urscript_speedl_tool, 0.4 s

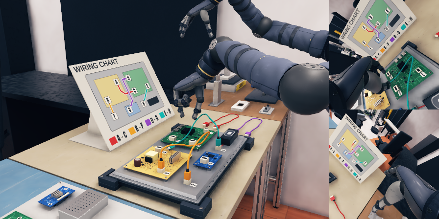R 127 85 1246, 0 100 0, -96 0 28, 96, tips 15 -12 123, 21 106 124, 4 106 125, -13 107 122, -28 104 102. L 71 296 871, -5 99 -15, 81 -5 -58, 15, tips 15 -25 124, 15 -68 125, 7 -43 74, -10 -40 66, -22 -39 59. Camera 425, 0 31 95, 100 0 0

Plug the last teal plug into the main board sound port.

speedl(in_tool([0.000, 0.000, 0.000, 0.00, 0.00, 0.00]), a=5) # right
rq_move(0) # right
set_thumb([0.000, 0.000, 0.000]) # right
set_index([0.000, 0.000, 0.000]) # right
set_middle([0.000, 0.000, 0.000]) # right
set_ring([0.000, 0.000, 0.000]) # right
set_little([0.000, 0.000, 0.000]) # right
speedl(in_tool([-0.077, 0.000, -0.016, -0.20, -0.61, 0.08]), a=5) # left
rq_move(214) # left
set_thumb([0.000, 0.000, 0.000]) # left
set_index([0.000, 0.000, 0.000]) # left
set_middle([0.000, 0.000, 0.000]) # left
set_ring([0.000, 0.000, 0.000]) # left
set_little([0.000, 0.000, 0.000]) # left
